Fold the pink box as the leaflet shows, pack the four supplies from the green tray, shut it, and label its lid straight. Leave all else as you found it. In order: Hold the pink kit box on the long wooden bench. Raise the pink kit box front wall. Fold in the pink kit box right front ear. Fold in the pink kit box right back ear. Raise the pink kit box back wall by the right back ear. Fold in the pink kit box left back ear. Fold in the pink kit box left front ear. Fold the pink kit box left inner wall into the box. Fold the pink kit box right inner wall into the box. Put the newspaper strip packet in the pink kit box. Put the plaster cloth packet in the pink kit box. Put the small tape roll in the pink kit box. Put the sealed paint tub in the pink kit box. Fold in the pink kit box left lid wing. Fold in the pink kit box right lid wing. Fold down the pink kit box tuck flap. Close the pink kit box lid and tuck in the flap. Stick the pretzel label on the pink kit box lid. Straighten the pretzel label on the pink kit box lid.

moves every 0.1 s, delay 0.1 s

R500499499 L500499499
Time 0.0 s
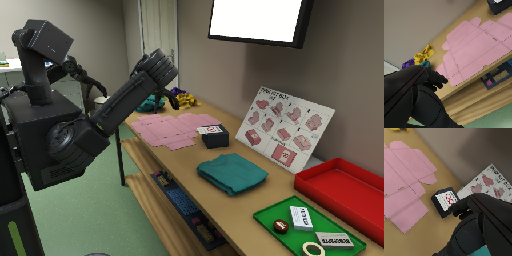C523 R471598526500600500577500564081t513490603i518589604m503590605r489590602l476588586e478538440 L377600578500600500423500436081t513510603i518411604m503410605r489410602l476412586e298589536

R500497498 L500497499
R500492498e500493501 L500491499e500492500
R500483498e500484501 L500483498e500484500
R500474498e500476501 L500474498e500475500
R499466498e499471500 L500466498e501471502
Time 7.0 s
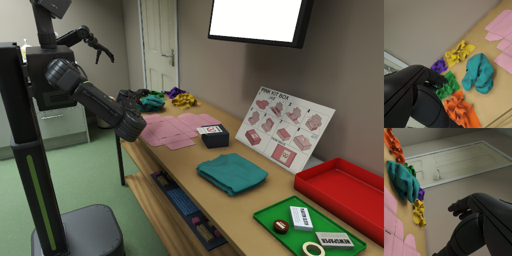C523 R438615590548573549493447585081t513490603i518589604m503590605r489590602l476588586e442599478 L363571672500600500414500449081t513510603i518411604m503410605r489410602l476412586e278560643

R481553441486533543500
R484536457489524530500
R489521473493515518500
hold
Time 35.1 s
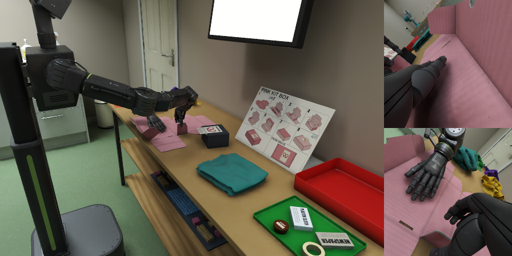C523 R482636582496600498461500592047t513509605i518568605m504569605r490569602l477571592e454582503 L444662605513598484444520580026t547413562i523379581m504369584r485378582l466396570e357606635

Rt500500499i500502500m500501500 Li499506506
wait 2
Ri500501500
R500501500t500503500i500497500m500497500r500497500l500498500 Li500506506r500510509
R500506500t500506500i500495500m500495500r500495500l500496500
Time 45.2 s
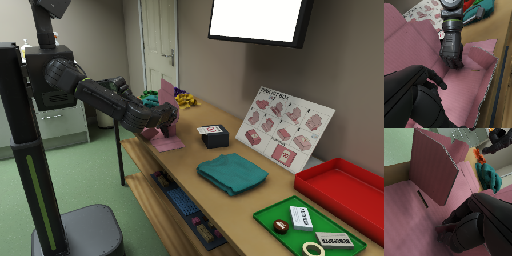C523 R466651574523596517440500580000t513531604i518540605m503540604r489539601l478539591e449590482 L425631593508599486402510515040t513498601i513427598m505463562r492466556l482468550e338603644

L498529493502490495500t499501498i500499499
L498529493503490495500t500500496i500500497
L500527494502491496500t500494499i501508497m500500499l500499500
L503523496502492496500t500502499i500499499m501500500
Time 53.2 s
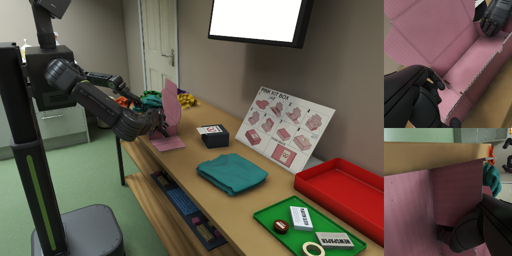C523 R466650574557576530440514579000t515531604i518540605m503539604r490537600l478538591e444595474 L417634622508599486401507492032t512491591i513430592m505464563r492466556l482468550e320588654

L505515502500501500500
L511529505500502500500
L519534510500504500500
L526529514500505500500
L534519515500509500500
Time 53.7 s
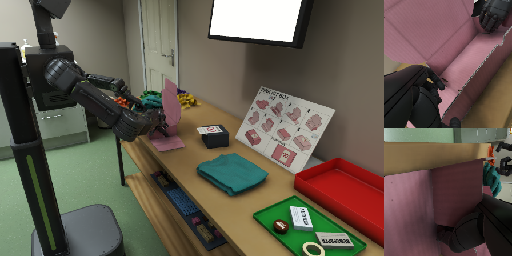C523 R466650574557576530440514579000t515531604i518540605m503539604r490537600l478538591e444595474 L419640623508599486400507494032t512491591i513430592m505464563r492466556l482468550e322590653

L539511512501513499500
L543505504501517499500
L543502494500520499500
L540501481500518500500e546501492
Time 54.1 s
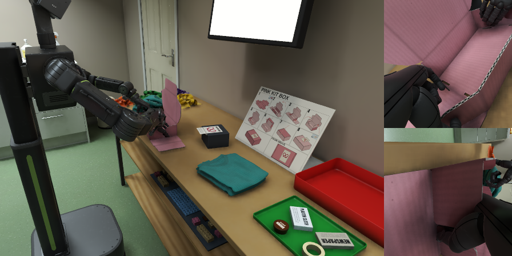C523 R466650574557576530440514579000t515531604i518540605m503538604r490536600l478538591e444595474 L430645627506599485400507506032t513492591i513431592m505464563r492466556l482468550e332592652

L534499471500514500500
L523497462500505500500t500499500
L512496458500497500500
L502496460500492499500t504497500m500500499
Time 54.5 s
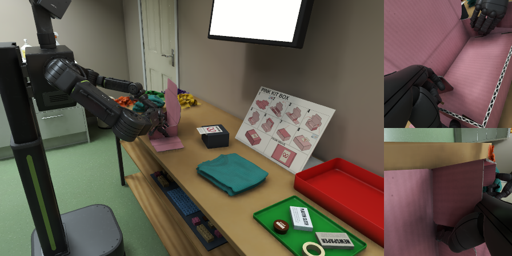C523 R466650574558576530441514579000t516531604i518540605m504538603r490535599l478538591e444595474 L440646620503599485403507522034t509494592i513430592m505463563r492466556l482468550e345593650

L495498464500491499500t510495499
L489499472500492500500t509496499
L489497482t506498499
L497488502500501500500
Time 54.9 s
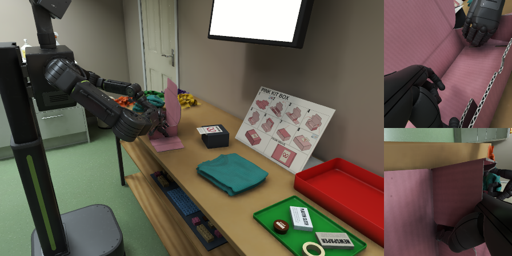C523 R466650575558576530440514579000t516531604i518541605m503538603r490535599l478538591e444595474 L440645609505599485401507515031t512490591i513430592m505463563r492466556l482468550e346597647

L507477520500507500500
L508467533500512499500t503502500
L504463536500515498500t500502500
L498470534500518496500t498502501
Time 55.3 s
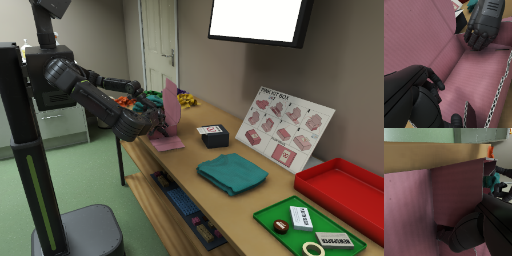C523 R466650575558576531440514579000t516532603i518541605m503538604r490536600l478538591e444595474 L440639612504599485402507520030t516489591i513430592m505463563r492466556l482468550e346593649

L494480532500520495500t497502501
L493489530500521493500t497501500
L493493529500522492500
L492495528501522492500
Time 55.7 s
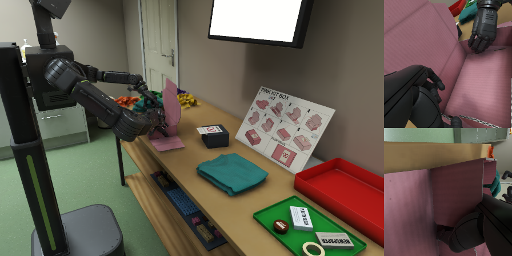C523 R466650575558576531440514579000t516532603i518541605m503538604r490536600l478538591e444595474 L439632623506599484408511539032t514491591i513430592m505463563r492466556l482468550e344587653

L492496528501523492500
L492497527501523492500
L493497528501523492500
L493497527500523492500
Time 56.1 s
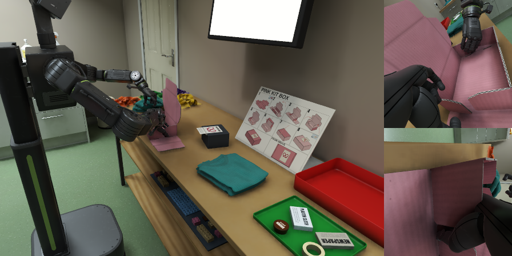C523 R466650575558576531440514579000t516532603i518541605m503538604r490536600l478538591e444595474 L436630632510598483421518559032t513491591i513430592m505463563r492466556l482468550e342587654

L493497526500522492500
L495497518500516494500
hold
hold
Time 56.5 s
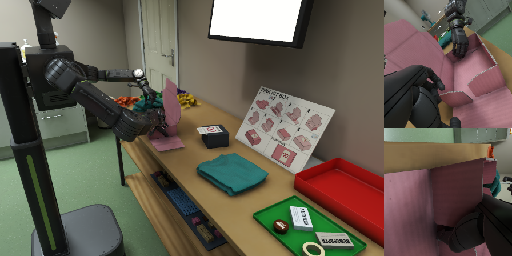C523 R466650575558576531440514579000t516532603i518541605m503538604r490536600l478538591e444595474 L434630640514597481439524575032t513491591i513430592m505463563r492466556l482468550e344587653

hold
L501500500
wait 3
Lt500504504i500495502m500499504
Lt501514509i501482504m499490520r499499513l501501504
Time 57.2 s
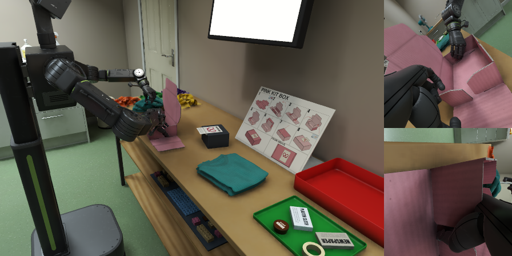C523 R466650575558576531440514579000t516532603i518541605m503538604r490536600l478538591e444595474 L434629641515597480441525577032t513491591i513430592m505463563r492466556l482468550e345587653

Lt501525508i503469501m498461534r497479535l499494525
Lt500532498i505469497m498434525r496444538l495465538
Lt499527490i504481495m499436507r499428518l490433520
Li503490495r501446499l491437498
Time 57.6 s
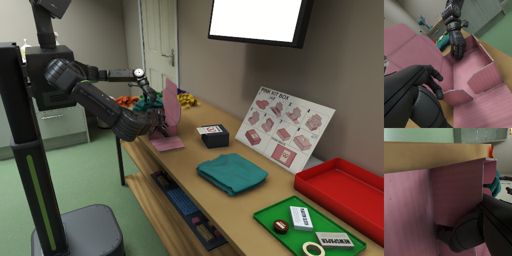C523 R466650575558576531440514579000t516532603i518541605m503538604r490536600l478538591e444595474 L434629641515597480441525577081t514515600i515400594m503429598r489447591l481462576e345587653

Ll496461483
Lt500502497r500489494l501485487
L500500500t500498502i500502502m501504503r500500501l504504504
L495501505499499499500t500492507i500508507m501510508r500508507l504508508
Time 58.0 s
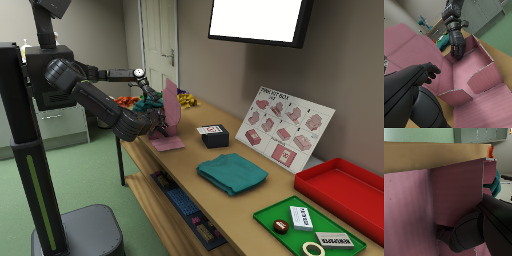C523 R466650575558576531440514579000t516532603i518541605m503538604r490536600l478538591e444595474 L434629641515597480441525577081t513531590i518391590m503389591r490393590l473397573e345587653

L491503511497498497500t500489509i500511509m500513509r500511509l502510509
R502511497502500496500 L486505516496497496500t500490507i500511508m500513508r500512508l501510508e485500504
L485506519495497496500t500493504i500513508m500513507r500513507l500510507
R503511497503500497500 L485508519496497497500t500494503i500512507m500512505r500513504l500509506
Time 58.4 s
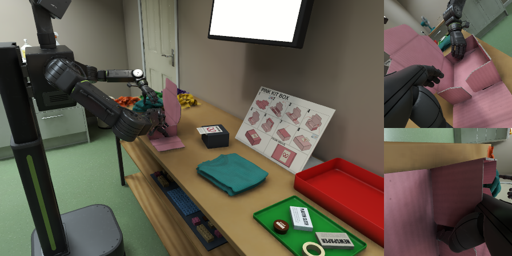C523 R466650575558576531440514579000t516532603i518541605m503538604r490536600l478538591e444595474 L432630643517596478441528576081t513521598i518401598m503402601r490402598l476408583e342588653

R503511496504501498500 L486510518496497497500t500495503i500512505m500512503r500512502l500509505
R503511496506501498500 L488515516497498498500t500494503i500512502m500511500r500506500l500503502
R503511496507501499500 L491520514498498498500t500492503i500509501m500505500r500506500l501504502
R502511496509500499500 L493526512t500488503i500505500m500505500r500505500
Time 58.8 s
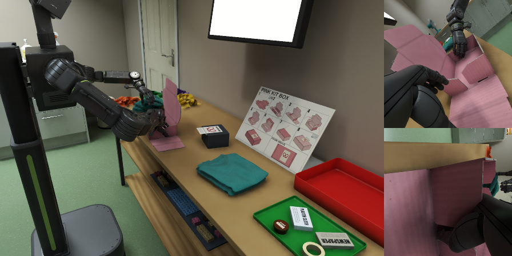C523 R466650575557576532440511579000t516532603i518541605m503538604r490536600l478538591e444595473 L427633649521594475440533572081t513514602i518416605m503417605r490417602l476418589e338588654

R503511496510500500500 L495529509t500488502i500502500
L498533504t500492501m500502500
R502512497506501498500 L501533497t500499500i500501500
L505525488t500493501i500505501m500502500
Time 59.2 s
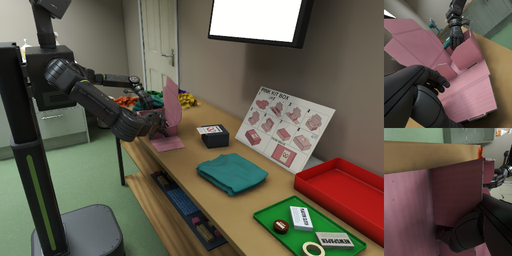C523 R466650575554575538440503580000t516532603i518541605m503538604r490536600l478538591e444594471 L425641653523594474439535571067t513501605i518421605m504422605r490421602l477420590e339592652

R502512498501500496500 L508513481t500499500i500501500m499500500
R502512499498500495500 L509497477t500495500i500503500m500501500
R501511499494500493500 L509484477t500490500i500505500m500503500
R501511499492500492500 L509473477t501500500i500498500m500499500e494490507
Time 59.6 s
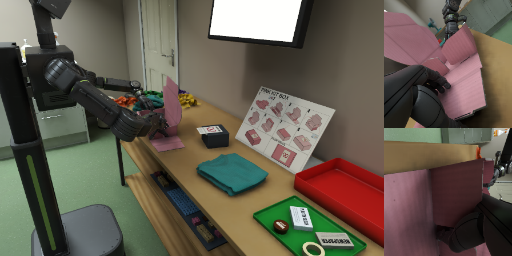C523 R466650575554575538440503580000t515532603i518541605m503538604r490536600l478538591e444594471 L427647648522594474439534572064t512499605i518424606m503422605r490421602l477420590e340595650

R502511499492500492500 L510465475
R502511498495501493500 L511459472m500498500
L512456469t503498501
L514458464499500500500t504497501
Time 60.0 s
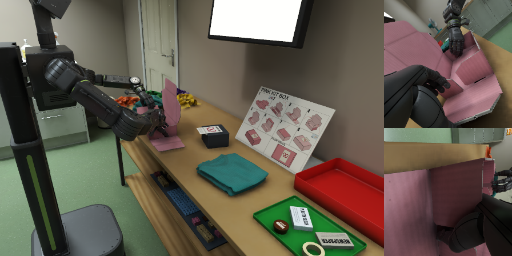C523 R466650575557576531440513579000t515532603i518541605m503538604r490536600l478538591e444595474 L429638642522594475439534572067t511502604i518423606m503422605r490421602l477421590e338591652

R503511497501500496500 L516462460
L518469455t504496500
L519475452
L520483449e518498498
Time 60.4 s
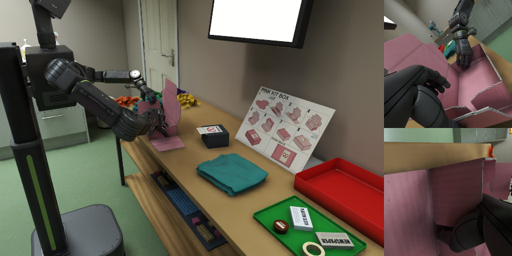C523 R466650575558576531440514579000t515532603i518541605m503538604r490536600l478538591e444595474 L434625631522594474439534572066t513500605i518422606m503422605r490421602l477421590e339588653

L520491449
L519505450t501498500
L518519456
L514531466t500499500
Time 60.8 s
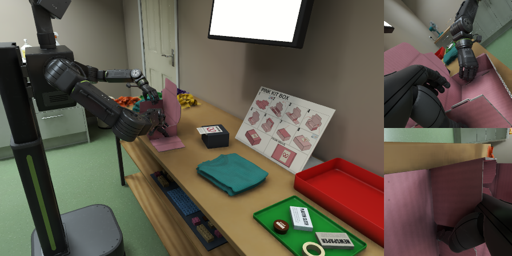C523 R466650575558576531440514579000t515532603i518541605m503538604r490536600l478538591e444595474 L440622616522594474439534572064t514499604i518422606m503422605r490421602l477420590e345589652

L509535479500500500500
L501513498502500502500
L494485517504500503500
L487465534506500505500t501498501
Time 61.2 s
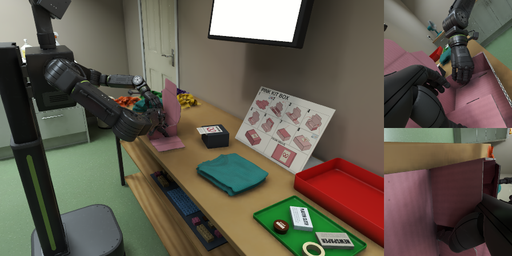C523 R466650575558576531440514579000t515532603i518541605m503539604r490536600l478538591e444595474 L443630608522594474439534572065t513499604i518422606m503422605r490421602l477421590e349593649

L483460547507500506500t500500501e486468520
L479468555507500506500e482470518
L477479561506500505500e480476515
L475492566t499500500e478484511
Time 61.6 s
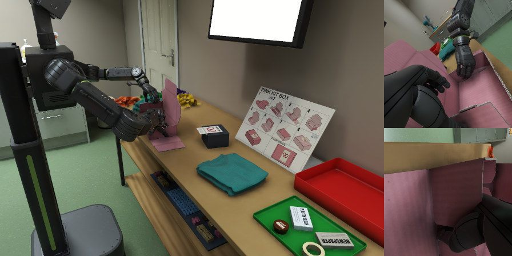C523 R466650575558576531440514579000t515532603i518541605m503538604r490536600l478538591e444595474 L439619620517597481438526574064t513498605i518422606m503422605r490421602l477421590e346585654

L474501568t499501500
L473508568t499501499
L475511565
L481509548
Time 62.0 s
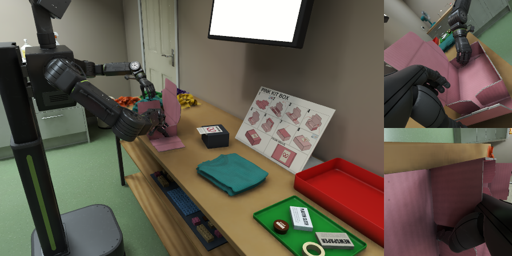C523 R466650575558576531440514579000t515532603i518541605m503538604r490536600l478538591e444595474 L430618641514598483437522574064t513499605i518422606m503422605r490421602l477420590e339581657

Lt500501500
hold
hold
hold
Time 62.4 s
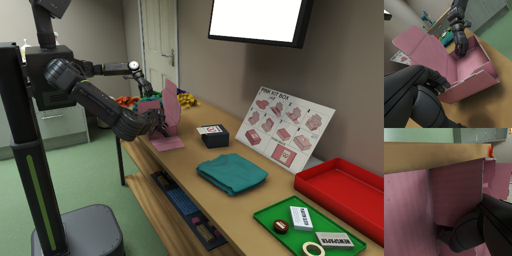C523 R466650575558576531440514579000t515532603i518541605m503538604r490536600l478538591e444595474 L425620653514598483437522574065t512500604i518422606m503422605r490421602l477421590e337581657

hold
hold
hold
L502500499
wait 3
L500502500t500497500i500502500m500503500r500503500l500502501
L498505501499499499500t500495500i500504500m500505500r500506500l500504502
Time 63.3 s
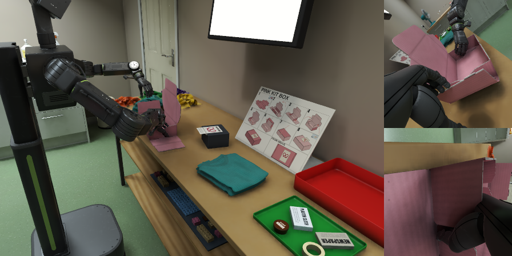C523 R466650575558576531440514579000t515532603i518541605m503538604r490536600l478538591e444595474 L425621653514598484437521575065t512500604i518422606m503422605r490421602l477421590e337581657

L497511501497499498500t500495500m500505500l500504502
L497517501495499496500t500496500i500504500m500504500l500504501
L499527497494500495500t500494500i500502500m500501500
L502533492492501494500t501483499i500508500m500504500
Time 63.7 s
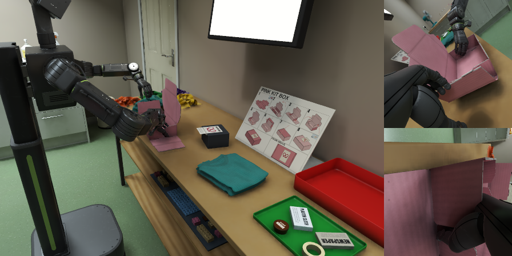C523 R466650575558576531440514579000t515532603i518541605m503538604r490536600l478538591e444595474 L424623653516597481437524573056t513495604i518426606m503427605r490427602l477426592e336582657

L508529482491503492500t500497500i500501500m500501500
L513520472489505491500t500504500l499497499e510519490
L517509465488508491500m500499500
L518502463487510491500
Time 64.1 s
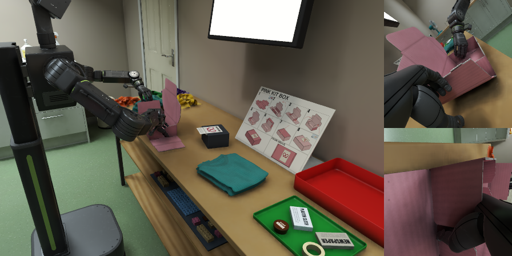C523 R466650575558576531440514579000t515532603i518541605m503538604r490536600l478538591e444595474 L426632649523593472441536572046t513488604i518430606m503429605r490427602l478429593e337588654

L519500463486512490500
L519501464484512490500m500499500
L520504461483512489500
L520507459483511490500
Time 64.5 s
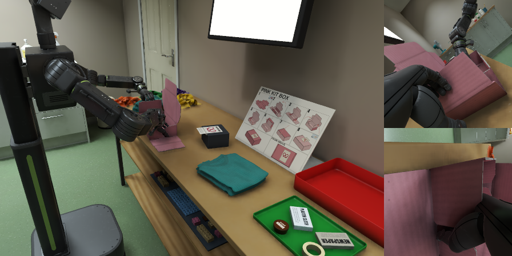C523 R466650575558576531440514579000t515532603i518541605m503538604r490536600l478538591e444595474 L432632638528585456454552572052t513493604i518429606m503429605r490427602l477429593e344594650

L516506467487508492500
hold
hold
hold
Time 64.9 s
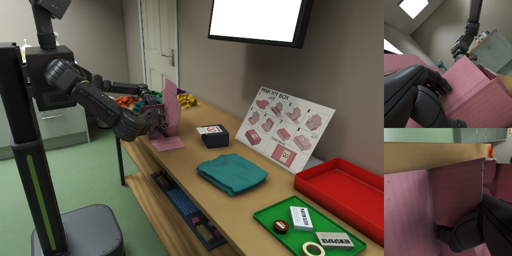C523 R466650575558576531440514579000t515532603i518541605m503538604r490536600l478538591e444595474 L437633627530575441466566567052t513493604i518429606m503428605r490427602l477429593e353599643

hold
hold
L507505490505500503500t500495500i500504500m500505500r500505500l499500499
L511510482510500505500t501487499i500506499m500503499l499502499
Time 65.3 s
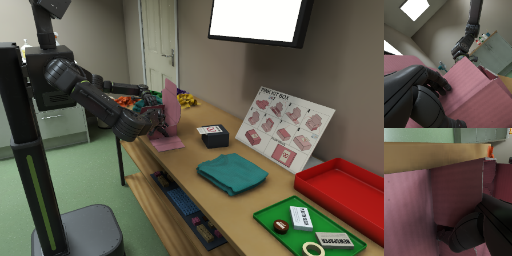C523 R466650575558576531440514579000t515532603i518541605m503538604r490536600l478538591e444595474 L437633627531574440467567566052t513493604i518429606m503428605r490427602l477429593e353599643

L513512479516500508500t502470494i500515498m500508499
L511510482520499510500t504457484i499524495m500513497e502488507
L508508486523499511500t499509501i500498501m500501501l500499499
L506508486523500512500t500515502i500493501m500496501
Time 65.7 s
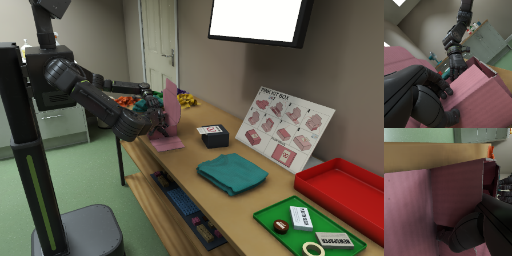C523 R466650575558576530440514579000t516531603i518541605m503538603r490535599l478538591e444595474 L440637623524585453461553576022t512475602i517441604m503440604r490432602l477432592e354598643

L505509486524500512500t501518502i500489501
L505510490524500512500t501511501i500493501
L503509494524500512500t501506500i500499500m500499501
L503510495524500512500t500498500
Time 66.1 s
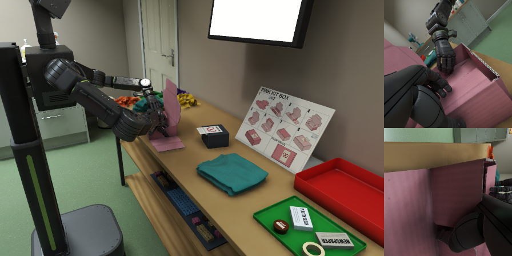C523 R466650575558576530440514579000t516532603i518541605m503538603r490536599l478538591e444595474 L441639619512596476456527586049t513493605i517431606m503433605r490432602l477431592e356593646

L503511496524500512500t500495500
L503511496523500511500i500501500
L502508498517500508500t500497500
Lt500492500i500504500m500502500r499505500l500505500
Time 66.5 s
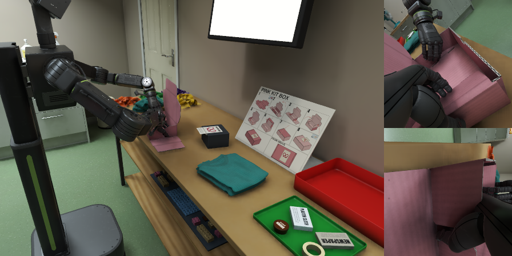C523 R466650575558576531440514579000t516532603i518541605m503538603r490535599l478538591e444595474 L442642619500600500455500589046t513491605i517433605m503432605r490432602l477431592e361588646

L501502499505500502500t500493499r499506500
Lt500492499i500504499m500503499l500505500
L500501499t500491499i500505499m500505499r500501500l500504500
Lt501490499
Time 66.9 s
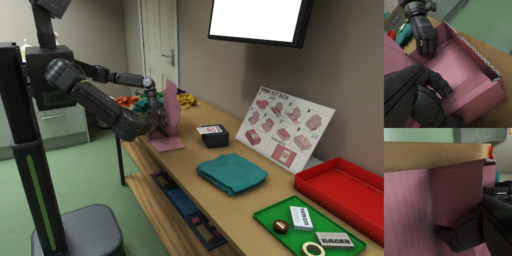C523 R466650575558576530440514579000t516532603i518541605m503538603r490535599l478538591e444595474 L442643619497600506455493589042t513489605i517436605m503433605r489436602l477436592e363587646

Lt501489499i500504500m500504500r501501500
Lt501492499i500502500m500503500
Lt501494499i500501500m500502500
Rt503538476i497477487m501492495r500499500 L501501499t501493499r500501500
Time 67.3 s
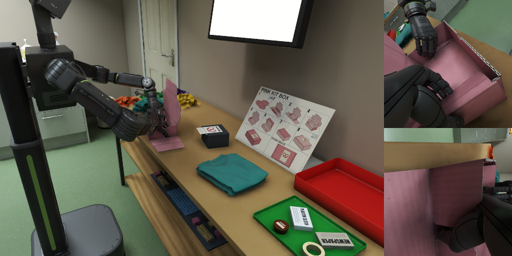C523 R466650575558576530440514579000t516532603i518541605m503538603r490535599l478538591e444595474 L442643619497600506455493589039t513488604i518437605m503435605r490437602l477439592e363587646

R502509498502500497500t501517493i499490496m500497498 L499503500500501500500t501483497i500506499m500505499r500502500
R502506497503500497500t500499500i500501500m500501500r500501500 L497505502500503500500t501482497
R502504497505500498500l500501500 L495506504501504501500t502480496i500508499m500506499r500502500l500502500
R502502497506500499500t499500499i500503500m500502500r500503500l500502500 L493507504501505501500t502480496i500508499m500506499r500502500l500503500
R501500497506500499500t499500499i500506501m500503500r500503500l499503500 L493508503501505501500t502481496i500509498m500506499r500502500l500503500
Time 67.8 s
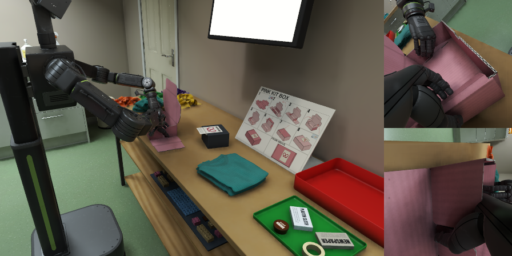C523 R466650575558575531440513579000t516528604i518541605m503539603r490536600l478538591e444595473 L441644620497600506457493590032t512483604i518440605m503438605r490439602l477439592e362587646

R500498497506500499500t499498499i500508500m500506500r499506500l499505500 L492508503501505500500t502483496i500511498m500506499r500502500l500504500
R499497498t498492500i500517499m500514501r499514502l498515501 L493506503500504500500t502485496i500512497m500507499r500503500l500504500
R499497499504500499500t497485501i500520498m500517502r500516502l499519501 L494504503500503500500t501488496i499512497l500504500e500498501
Rt496478500i500520499m500518501r500523502l500522501 L495503502499502500500t501487496i499513496m501506499r500503499l500504500
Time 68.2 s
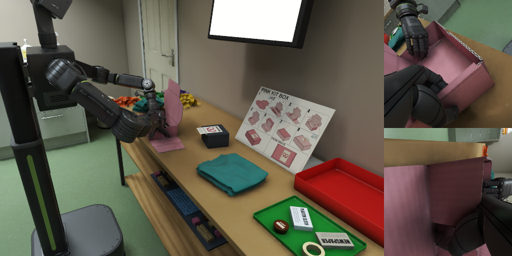C523 R467650574557574535441508580009t516525603i518548605m503546603r489543600l476545591e443595471 L439646621497600507462492592013t513471602i518446604m503445604r490442602l476444592e361587647

Rt497483500i500513501m500516501r500517501l500516500 L496503502497501499500t501486495i499514496r500503499
Rt499493500r500512500l501510500 L496503502495501498500t502485495i500514496m500506499l500502500
Rt500501500r500506500l501505499 L496503503492500497500t502484494i500514495m500506498l501502500
Rt501504500m500502500 L497502502490500496500t502483494i500514495r500501500l501503500
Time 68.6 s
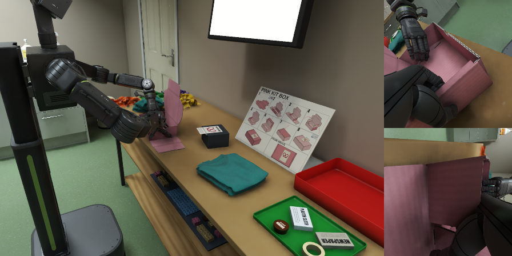C523 R467649574558573537441507580049t512505604i518568605m503566605r489566602l476568592e443595470 L438646622498600505463495593006t513468601i517450604m504449604r490445601l476448592e361587647

Rl500501500 L497502502489500496500t502483493i500515494m500506498r500501500l500503500
L497502502491500496500t502482492i500517493m500507497r500502500
Lt503481491i499518492m500509497l500502499
L498502501497500499500t502480490i497519492r500502500l501503499
